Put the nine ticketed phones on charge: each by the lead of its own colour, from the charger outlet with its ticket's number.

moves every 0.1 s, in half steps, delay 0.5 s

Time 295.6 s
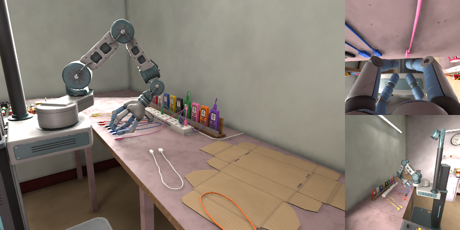C517 R433587491431565467489446417031t500475657i525500657m500525657r475500657e442483510

R502486494516486476500
R501488496513488479500
R501490496509492484500
R501494498507494490500
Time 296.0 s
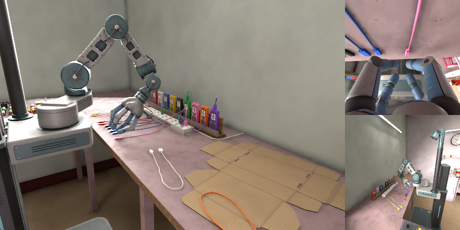C517 R434585491440573467489451413031t500475657i525500657m500525657r475500657e434478509

hold
hold
hold
R502502499497502503500
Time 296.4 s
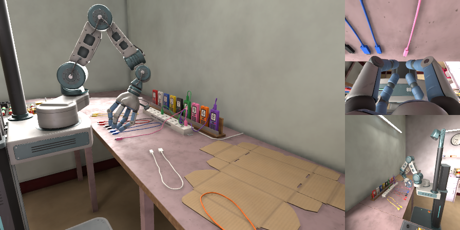C517 R434583490457585471489463408031t500475657i525500657m500525657r475500657e420470505

R502506499496506507500
R504510499492510514500
R506514500488514519500
R509518498485516523500
